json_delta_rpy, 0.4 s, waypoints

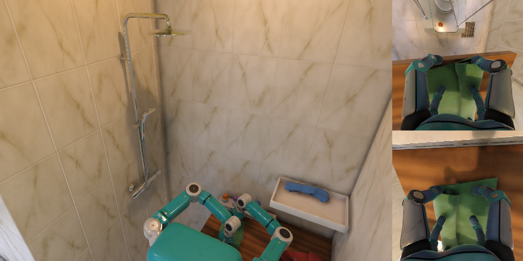R 495 -40 39, 1 24 -97, -71 -69 -18, 76, tips 0 -45 123, 45 0 123, 0 45 123, -45 0 123. L 297 -41 36, 0 23 -97, -70 70 16, 76, tips 0 45 123, 45 0 124, 0 -45 123, -45 0 123. Base. Camera -615 -357 1357, 77 42 -49, 47 -88 0

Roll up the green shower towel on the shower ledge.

{"right": {"position": {"x": -0.6, "y": 7.3, "z": 25.4}, "rotation": {"roll": -7.8, "pitch": 0.1, "yaw": 0.0}, "grip": 0.40, "thumb": {"thumb_x": 0.0, "thumb_y": 11.7, "thumb_z": -0.9}, "index": {"index_x": -13.7, "index_y": 0.0, "index_z": -0.9}, "middle": {"middle_x": 0.0, "middle_y": -13.7, "middle_z": -0.9}, "ring": {"ring_x": 13.7, "ring_y": 0.0, "ring_z": -0.9}}, "left": {"position": {"x": 0.3, "y": 6.8, "z": 26.3}, "rotation": {"roll": -7.8, "pitch": 0.1, "yaw": 0.0}, "grip": 0.40, "thumb": {"thumb_x": 0.0, "thumb_y": -11.7, "thumb_z": -0.9}, "index": {"index_x": -12.6, "index_y": 0.0, "index_z": -0.9}, "middle": {"middle_x": 0.0, "middle_y": 12.7, "middle_z": -0.9}, "ring": {"ring_x": 12.7, "ring_y": 0.0, "ring_z": -0.9}}}
